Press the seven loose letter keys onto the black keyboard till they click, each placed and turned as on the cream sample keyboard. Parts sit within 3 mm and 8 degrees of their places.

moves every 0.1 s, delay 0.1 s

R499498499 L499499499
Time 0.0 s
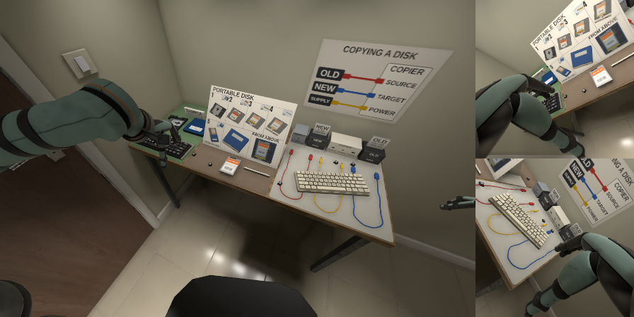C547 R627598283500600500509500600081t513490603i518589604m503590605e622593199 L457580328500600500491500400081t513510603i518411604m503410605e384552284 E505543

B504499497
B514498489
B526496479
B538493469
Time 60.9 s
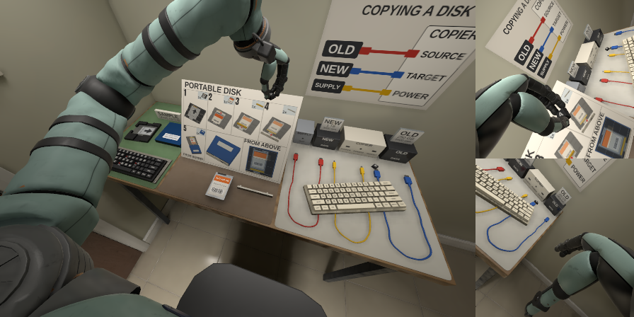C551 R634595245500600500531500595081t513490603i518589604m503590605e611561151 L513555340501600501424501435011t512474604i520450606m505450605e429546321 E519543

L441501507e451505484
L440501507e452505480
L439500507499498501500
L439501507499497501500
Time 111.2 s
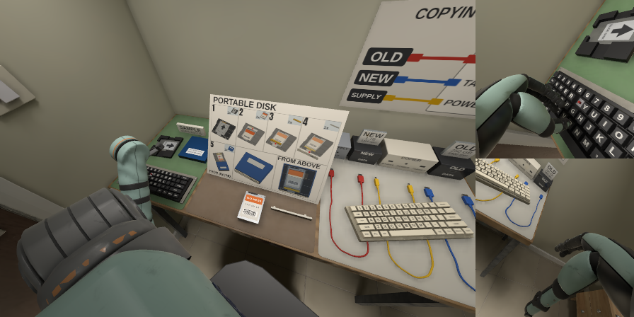C549 R632596197500600500563500578081t513490603i518589604m503590605e578562118 L407621341499600500579501439023t512479604i520444606m506443605e426624269 E539543

L541484510500533499500e496498507
L542484509500533499500e496497511
L542485509500533499500
L542485509500533499500
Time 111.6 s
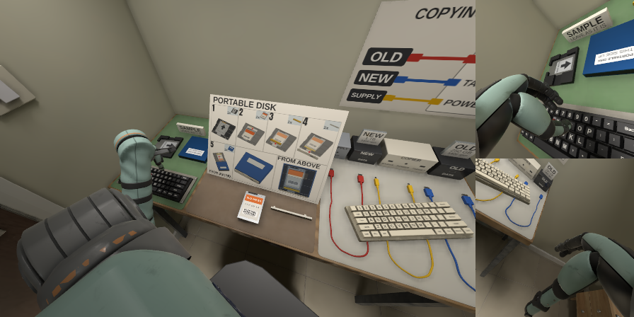C549 R632596197500600500563500578081t513490603i518589604m503590605e578562118 L423615344499600500546501411026t512480604i520442605m506441605e424623272 E539543

L542484509500533499500e486489520
L541485509500532499500e479484521
L538486508500530499500e486486524
L532488507500526499500e496491523
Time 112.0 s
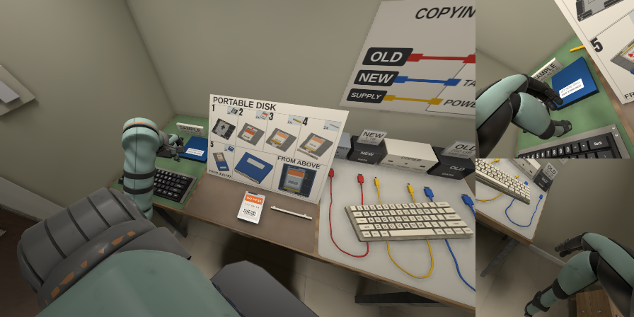C549 R632596197500600500563500578081t513490603i518589604m503590605e578562118 L444608348499600500492500400026t512480604i520442605m506441605e418617283 E539543

L526489506500521499500e501493520
L517492504500514499500e503495513
L509495502500508499500e502498507
L504497500500504499500e502499504
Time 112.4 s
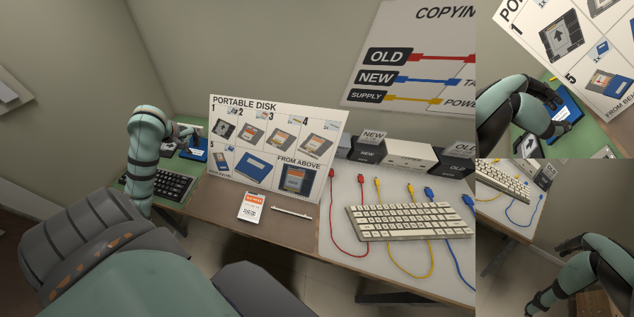C549 R632596197500600500563500578081t513490603i518589604m503590605e578562117 L454604351499600501465500406026t512480604i520442605m506441605e418615289 E539543

L501498500
hold
hold
hold
B500499505
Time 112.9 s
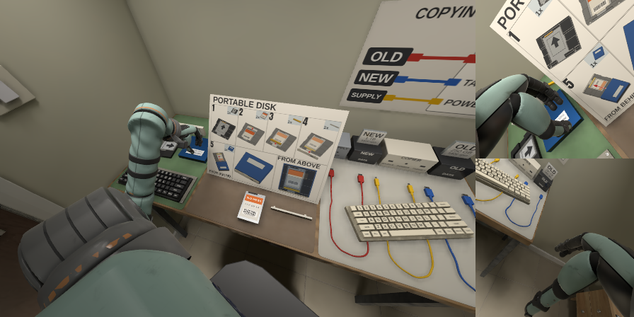C549 R632596197500600500563500578081t513490603i518589604m503590605e578562118 L455604351500600500463500407026t512480604i520442605m506441605e418615290 E539543

B500498513
B501497522
B502496531
B502494539
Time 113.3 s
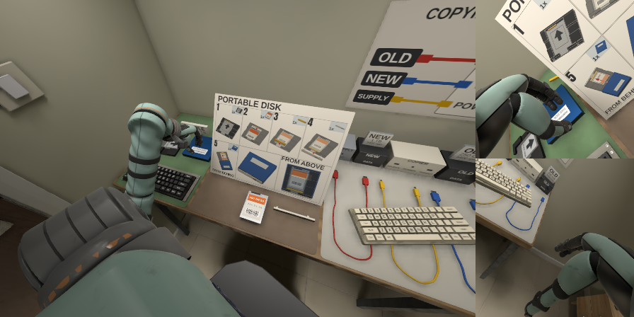C549 R632596197500600500563500578081t513490603i518589604m503590605e578562118 L455604351500600501463500407026t512480604i520442605m506441605e418615290 E539543

B502493547
B502492555
B502491561
B503490566
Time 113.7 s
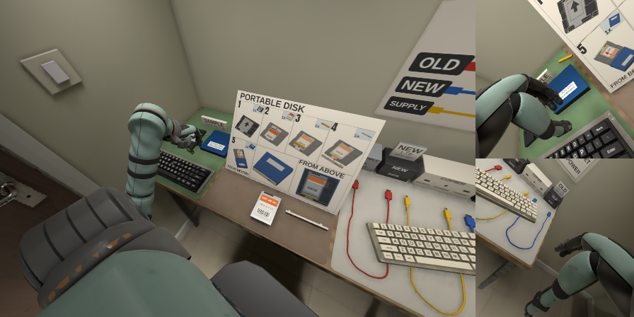C549 R632596197500600500563500578081t513490603i518589604m503590605e581562119 L455604351500600500463500407026t512480604i520442605m506441605e417615288 E539543

B503490571
B503489575
B504489577
B504489578
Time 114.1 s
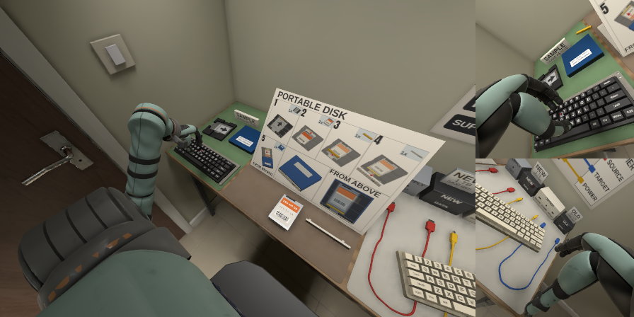C549 R632596197500600500563500578081t513490603i518589604m503590605e582562120 L455604351500600500463500407026t512480604i520442605m506441605e417615287 E539543

B503488579
B503488578
B504489576
B504489574
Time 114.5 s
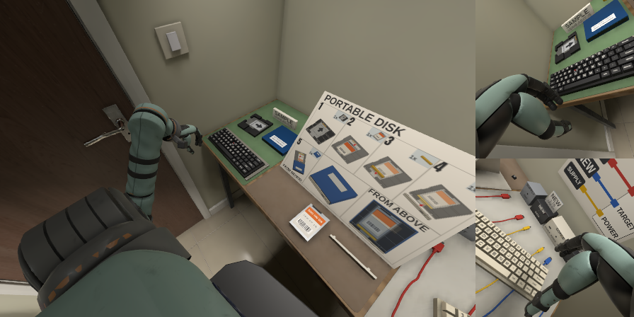C549 R632596197500600500563500578081t513490603i518589604m503590605e578562118 L455604351500600500463500407026t512480604i520442605m506441605e418615290 E539543

B503490570
B503491564
B503491559
B502492553
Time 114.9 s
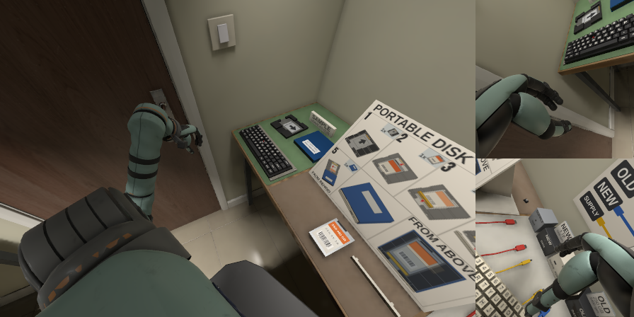C549 R632596197500600500563500578081t513490603i518589604m503590605e581562119 L455604351500600500463500407026t512480604i520442605m506441605e417615288 E539543

B501494545
B501495536
B501496528
B501497519
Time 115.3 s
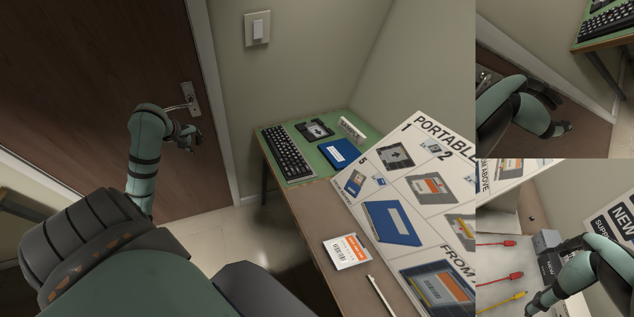C549 R632596197500600500563500578081t513490603i518589604m503590605e578562118 L455604351500600501463500407026t512480604i520442605m506441605e418615290 E539543

B501498510
hold
hold
hold
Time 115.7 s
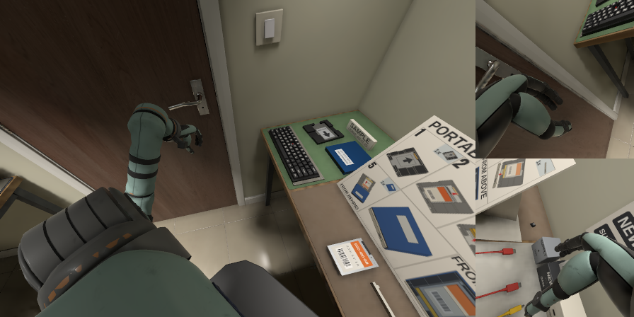C549 R632596197500600500563500578081t513490603i518589604m503590605e578562118 L455604351500600500463500407026t512480604i520442605m506441605e418615290 E539543

E498500
E483500
E454500
E421500
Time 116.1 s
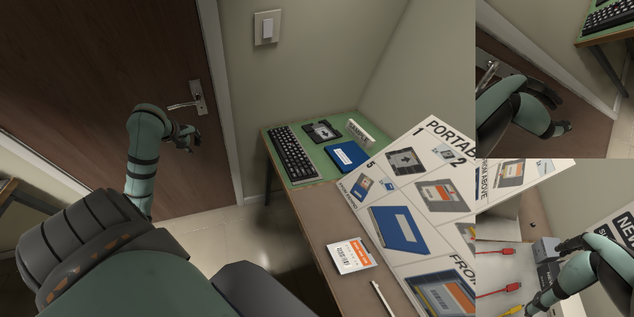C550 R633596202500600500560500580081t513490603i518589604m503590605e582562121 L450604349500600500467500406026t512480604i520442605m506441605e416615287 E537543

E392500
E376500
E376500
E392500
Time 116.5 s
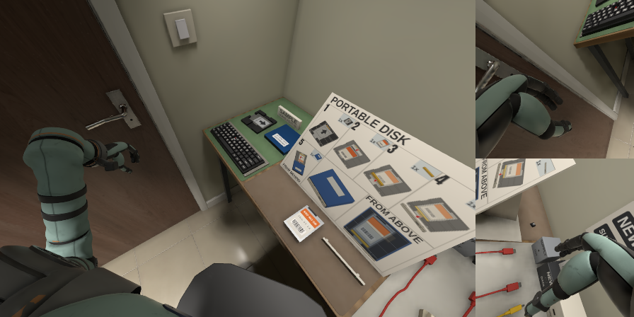C551 R632595254500600500525500597081t513490603i518589604m503590605e617561159 L407603320499600500505500400026t512480604i520442605m506441605e399614249 E515543

E421500
hold
hold
hold
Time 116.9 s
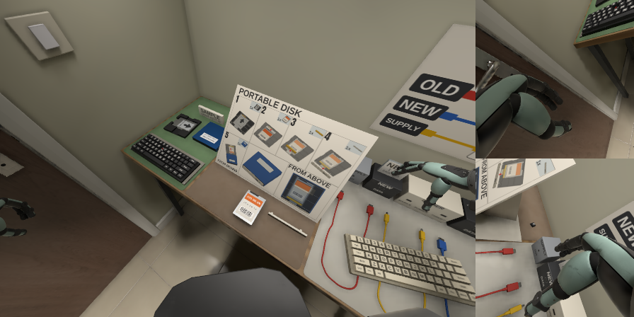C551 R611595303500600500485500599081t513490603i518589604m503590605e634561209 L378603276499600500543500410026t512480604i520442605m506441605e399614208 E491543

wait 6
Ri501500500m501500500
Ri502500500
Rm502500500
hold
hold
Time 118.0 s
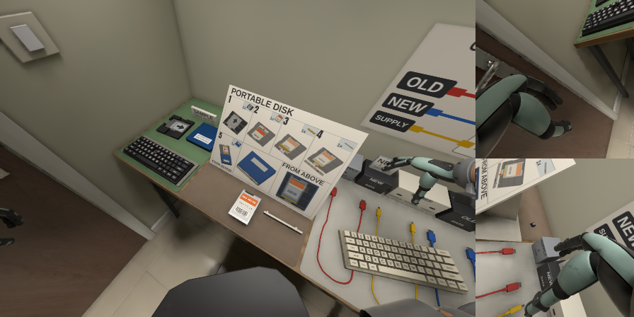C551 R610595304500600500484500599081t513490603i520589604m506590605e634561211 L378603274499600500545500410026t512480604i520442605m506441605e399614206 E491543

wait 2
R497501504t500504501i500493501m500496500
R495503509500499500500t500509501i500487501m500490500
R492506516500495500500t500512501i500486501m500488500
R489509522500490500500t500513500i500489500m500488500
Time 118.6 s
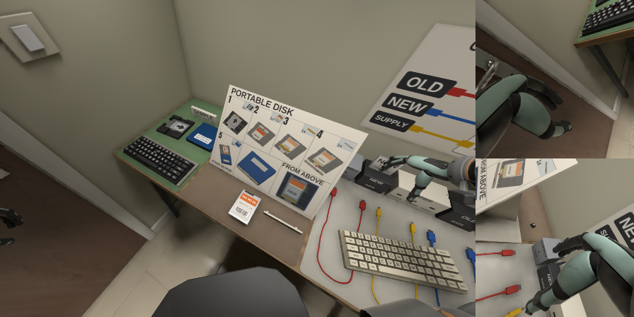C551 R609596306500600500483500599077t513494604i520581605m505585605e635561214 L378603274499600500545500410026t512480604i520442605m506441605e399614206 E491543

R485512528500486500500t500511500i500489500m500488500
R483514532501483500500t500511500i500489500m500488500
R482514534501482500500t500513500i500489500m500488500
R481514534501483500500t500511500i500495500m500489500
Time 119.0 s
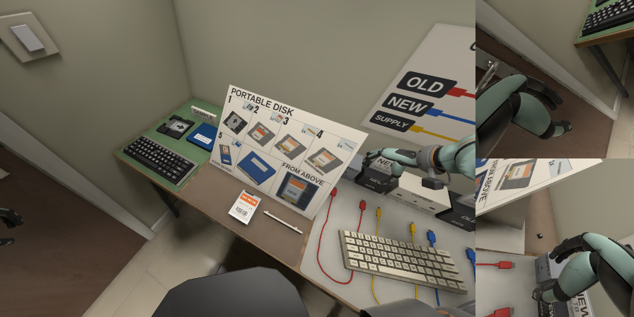C551 R603602318500600499464501593047t513508605i520567606m505570605e637559228 L378603274499600500545500410026t512480604i520442605m506441605e399614206 E491543

R482514534501483500500t500505500i500495500m500495500e496502543
R483514534501482500500t500503500m500496500e492513545
R483514534501482501500t500502499i500497499e489523542
R482515534501483501500t501511497i500494498m500494498e484533542
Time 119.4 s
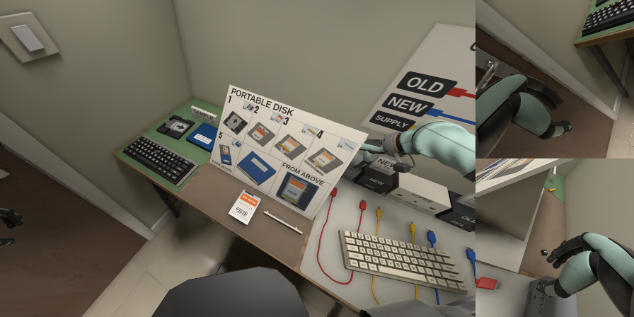C551 R595611336501600499437501578028t513518605i520559606m505560605e634562253 L378603274499600500545500410026t512480604i520442605m506441605e399614206 E491543

R481515535501482500500t500502500i500499500m500499500
R481515534501482500500t500499501i500502501
R481517532501483500500m500502501
R483519529501483500500
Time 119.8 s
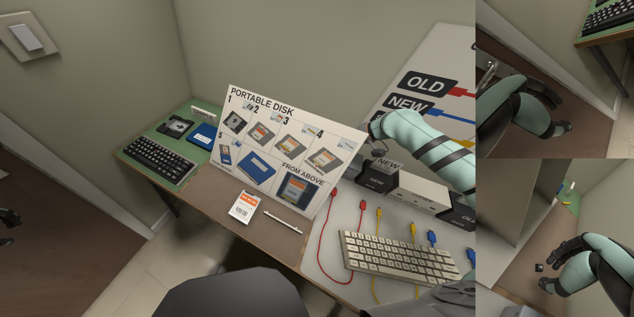C551 R588617349500600499421501561023t513522604i520557605m505557605e626573267 L378603274499600500545500410026t512480604i520442605m506441605e399614206 E491543

R487519520501486500500m500501500
R492518511501489500500
R496514504501493500500
R498509500501496500500
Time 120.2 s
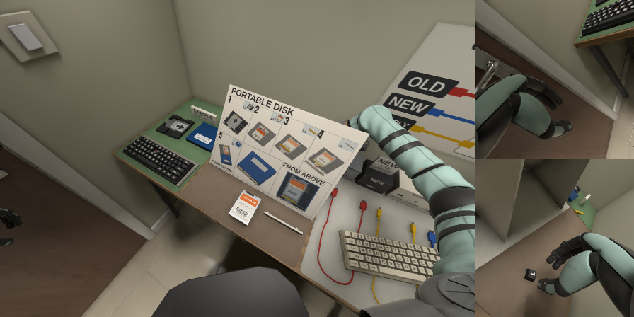C551 R583626359500600499409500542026t513520605i520558606m505558605e615581280 L378603274499600500545500410026t512480604i520442605m506441605e399614206 E491543

hold
hold
hold
R500499499
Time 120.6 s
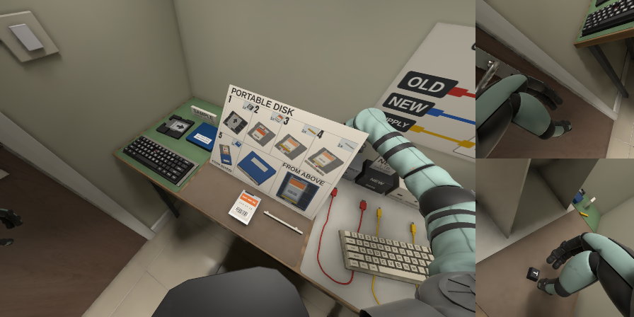C551 R582629359500600500408500539026t513520605i520558606m505559605e614582281 L378603274499600500545500410026t512480604i520442605m506441605e399614206 E491543

hold
R500497498
hold
R500498499
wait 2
R499500498500497500500t500502500i500498500m500498500
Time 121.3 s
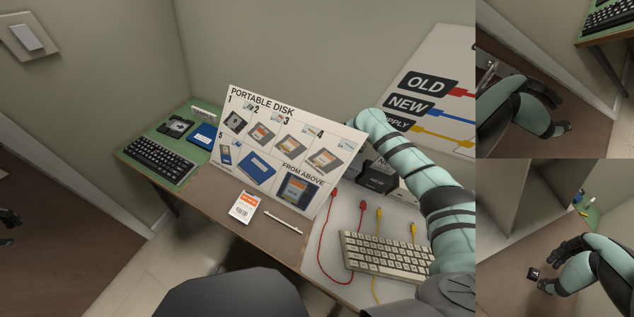C551 R582629359500600500408500539026t513520605i520558606m505559605e614582281 L378603274499600500545500410026t512480604i520442605m506441605e399614206 E491543

R499503497500495500500
R499506496500493500500t500501500
R499508495500490500500
R499509496500489500500
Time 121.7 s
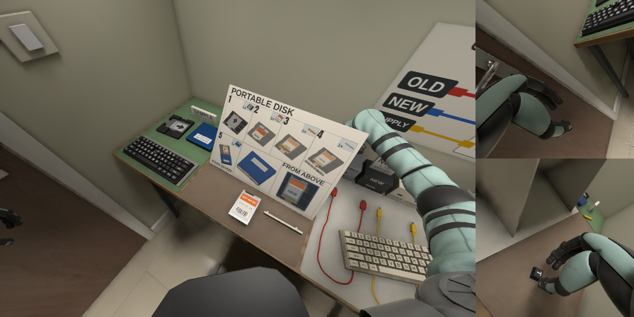C551 R582631358500600500405500530022t513522605i520557606m505557605e612584282 L378603274499600500545500410026t512480604i520442605m506441605e399614206 E491543

R499509497500491500500
R499506498500494500500
R500502499500496499500
R500501499
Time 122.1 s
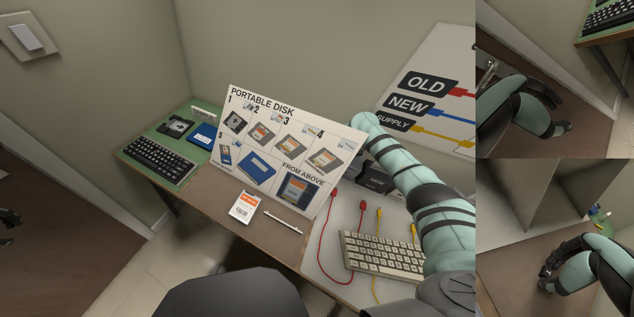C551 R582635357500600500402500519022t513522605i520556606m505557605e610585284 L378603274499600500545500410026t512480604i520442605m506441605e399614206 E491543

R500501499500499500500
Rt499500500i501501500
hold
Rt499503500i501497500m500497500
